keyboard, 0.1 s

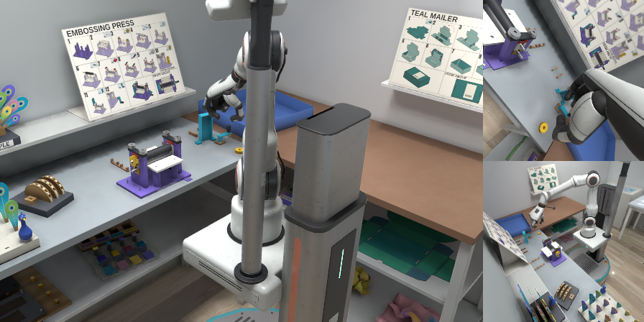R -40 739 1765, 17 96 21, -88 5 46, 26, tips 23 33 154, 23 99 157, 9 62 105, -14 57 94, -30 56 84. Base. Camera 889, 1 46 89, 100 -2 0

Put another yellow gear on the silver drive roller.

> d11 f18 w10 k2 j2
